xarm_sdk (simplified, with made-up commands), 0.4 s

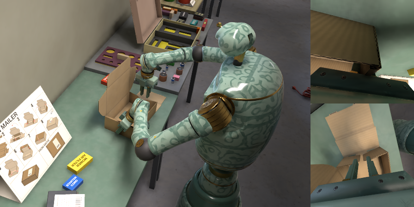R 509 -153 894, 0 -1 -100, -99 10 -1, 26. L 519 99 823, 47 3 -88, 1 100 3, 11. Base. Camera -122 1382 2115, 27 -74 -61, -90 -42 11
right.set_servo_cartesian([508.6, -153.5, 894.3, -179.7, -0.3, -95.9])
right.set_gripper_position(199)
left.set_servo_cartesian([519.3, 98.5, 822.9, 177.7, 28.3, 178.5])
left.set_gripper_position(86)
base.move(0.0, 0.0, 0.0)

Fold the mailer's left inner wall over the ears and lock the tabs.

right.set_servo_cartesian([501.7, -217.1, 909.1, -180.1, -0.6, -131.8])
right.set_gripper_position(0)
left.set_servo_cartesian([520.9, 100.4, 812.0, 177.1, 29.9, 178.1])
left.set_gripper_position(75)
base.move(0.0, -0.1, 0.0)
